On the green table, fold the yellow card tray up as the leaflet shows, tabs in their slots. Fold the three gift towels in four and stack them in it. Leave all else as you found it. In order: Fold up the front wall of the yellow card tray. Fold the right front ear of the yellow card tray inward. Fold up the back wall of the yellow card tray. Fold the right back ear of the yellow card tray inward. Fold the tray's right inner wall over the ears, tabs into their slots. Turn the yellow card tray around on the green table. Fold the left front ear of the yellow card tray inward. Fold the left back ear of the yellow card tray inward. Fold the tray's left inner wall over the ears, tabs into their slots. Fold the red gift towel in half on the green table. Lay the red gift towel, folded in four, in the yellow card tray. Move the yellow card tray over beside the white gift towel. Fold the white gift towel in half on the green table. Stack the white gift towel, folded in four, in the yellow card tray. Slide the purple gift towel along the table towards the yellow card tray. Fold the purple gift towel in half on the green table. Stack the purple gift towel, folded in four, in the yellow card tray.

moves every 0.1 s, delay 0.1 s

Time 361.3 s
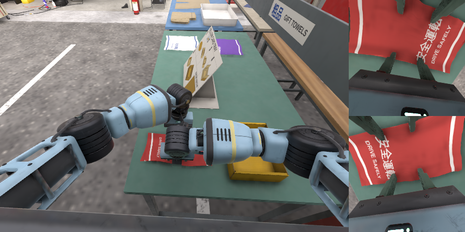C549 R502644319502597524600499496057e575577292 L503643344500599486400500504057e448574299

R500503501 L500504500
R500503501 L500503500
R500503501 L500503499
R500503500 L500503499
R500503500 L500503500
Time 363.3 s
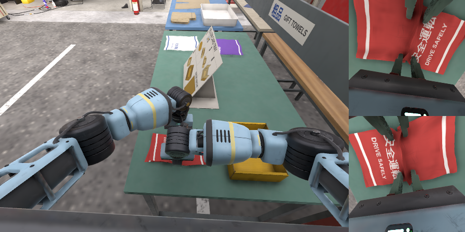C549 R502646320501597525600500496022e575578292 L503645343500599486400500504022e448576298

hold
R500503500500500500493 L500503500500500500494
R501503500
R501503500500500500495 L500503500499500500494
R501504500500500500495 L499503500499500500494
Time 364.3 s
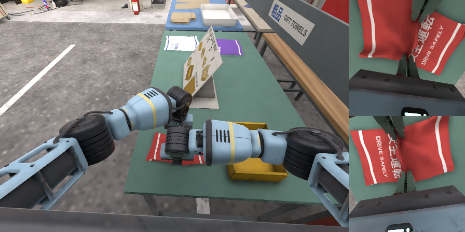C549 R502646320501597525600500497003e575578292 L503645343500599486400501504005e448575298

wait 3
R500504500 L499503501
hold
hold
R501503500
L499504501
hold
R500504500
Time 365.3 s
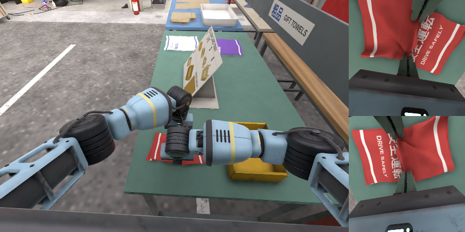C549 R502646320501597525600500497003e575578292 L503645343500599486400501504003e449575298

L499503501
hold
hold
L499504500
R501503500
L499503501
hold
hold
R500504500
L499504501
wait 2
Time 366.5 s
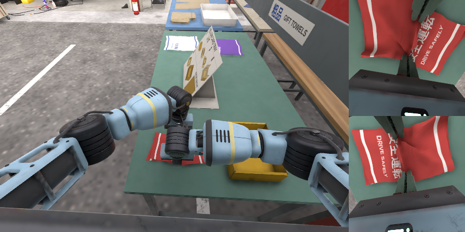C549 R502646320501597525600500497003e575578292 L503645343500599486400501504003e449575299

hold
L499503500
hold
R501503500
L499504501
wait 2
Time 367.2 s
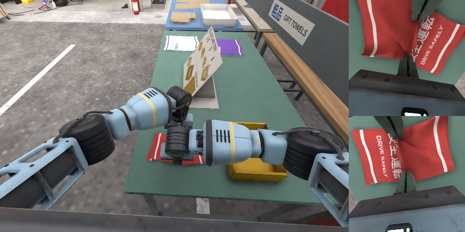C549 R502646320501597525600500497003e575578292 L503645343500599486400501504003e448575298

R500504500 L499503501
hold
hold
L499504500
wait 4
R501503500
L499503501
hold
R500504500
hold
L499504500
hold
hold
hold
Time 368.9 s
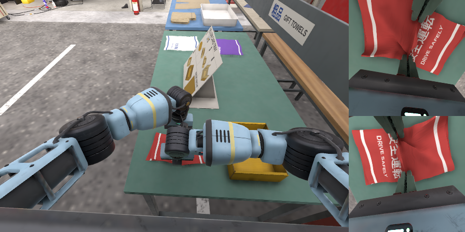C549 R502646320501597525600500497003e575578292 L503645343500599486400501504003e448575298

R501503500
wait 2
R501495500 L499495502
R501486499 L499487502
R500480500 L500480502
R500480500 L500480500
R500481499 L500480499
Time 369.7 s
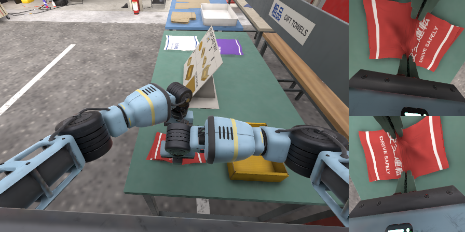C549 R502640320501597525600500497003e576576292 L503640344500599486400501504003e446573299

R500481500 L500480500
R500480500 L500480500
R500481500e501488504 L500481500
R501481500e501487504 L500481500
R501481500 L501481500
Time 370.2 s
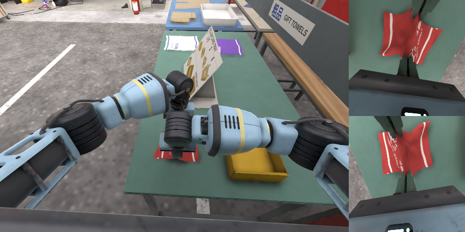C549 R502629320501597525600500496003e577571294 L503628344500599486400501504003e444569301

R500481499 L501481499
R500480500 L500480500
R500480500 L500480500
R500481500 L500480500
R500481500 L500481500
